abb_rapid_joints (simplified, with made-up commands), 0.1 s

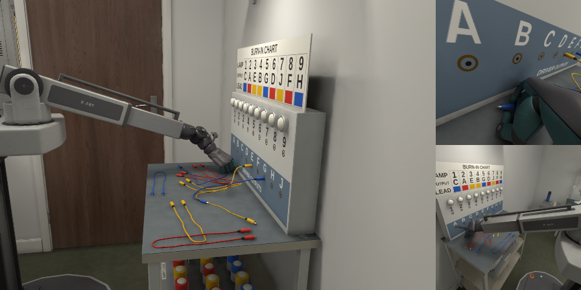R joints -14 70 221 -43 -43 105, 834 122 -5, 37 22 -90, 54 -84 1, 6, tips 19 30 102, 19 66 103, 6 36 86, -8 31 77, -18 32 70. Torso joints 700. Base. Camera 398 -1246 469, 26 94 -23, 97 -26 2
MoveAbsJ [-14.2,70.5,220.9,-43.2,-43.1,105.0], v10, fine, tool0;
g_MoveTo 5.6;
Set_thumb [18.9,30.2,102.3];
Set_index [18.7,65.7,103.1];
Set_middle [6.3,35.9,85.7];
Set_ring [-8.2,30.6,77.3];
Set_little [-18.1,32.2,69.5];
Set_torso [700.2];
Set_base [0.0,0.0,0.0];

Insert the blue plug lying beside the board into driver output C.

MoveAbsJ [-14.2,70.1,223.1,-43.3,-43.0,105.3], v100, fine, tool0;
g_MoveTo 0.0;
Set_thumb [18.9,42.2,98.3];
Set_index [19.7,53.8,98.1];
Set_middle [6.3,34.1,82.6];
Set_ring [-8.2,29.9,73.8];
Set_little [-16.1,31.2,65.5];
Set_torso [699.4];
Set_base [-0.1,-0.1,0.0];
